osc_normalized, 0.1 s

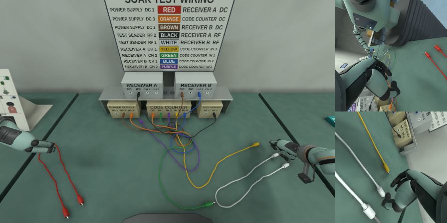R 396 -474 30, 13 -31 -94, 92 39 0, 10, tips 15 24 91, 15 56 92, 6 36 62. L 334 352 201, 32 -12 -94, 34 94 0, 8, tips 15 -25 90, 14 -55 92, 5 -36 62. Base. Head 0 39. Camera 150 0 554, 68 0 -73, 0 -100 0

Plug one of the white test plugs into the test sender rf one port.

[-0.001, 0.003, -0.052, 0.000, 0.000, 0.000, 0.73, 0.000, 0.000, 0.000, 0.000, 0.000, 0.000, 0.000, 0.000, 0.000, 0.000, -0.002, 0.001, 0.000, 0.000, 0.000, 0.79, 0.000, 0.000, 0.000, 0.000, 0.000, 0.000, 0.000, 0.000, 0.000, 0.000, 0.000, 0.000, 0.000, 0.000]
